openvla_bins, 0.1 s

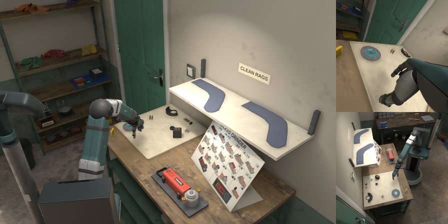R -188 130 1766, -10 81 58, 43 -49 76, 39, tips 15 10 125, 15 84 125, 7 43 74. Base. Camera 1139, -2 -84 -54

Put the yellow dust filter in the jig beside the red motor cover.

111 124 136 129 122 125 104 128 128 128 128 128 128 128 128 128 128 128 128
